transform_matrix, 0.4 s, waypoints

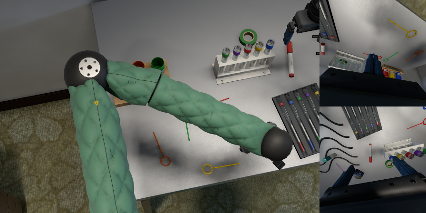R 699 -373 241, 0 0 -100, 0 100 0, 110. L 477 -147 127, 46 9 -88, -21 98 -1, 2. Camera 126 167 1417, 35 -6 -93, -20 -98 -2
right matrix: -1.000 0.000 -0.002 0.699 0.000 1.000 0.001 -0.373 0.002 0.001 -1.000 0.241; gripper: 0.110
left matrix: -0.863 -0.213 0.457 0.477 -0.191 0.977 0.094 -0.147 -0.467 -0.006 -0.884 0.127; gripper: 0.002

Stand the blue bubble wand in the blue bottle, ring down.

right matrix: -1.000 0.000 -0.001 0.699 0.000 1.000 0.000 -0.373 0.001 0.000 -1.000 0.241
left matrix: -0.891 -0.443 0.096 0.532 -0.441 0.896 0.046 -0.047 -0.107 -0.001 -0.994 0.173; gripper: 0.000
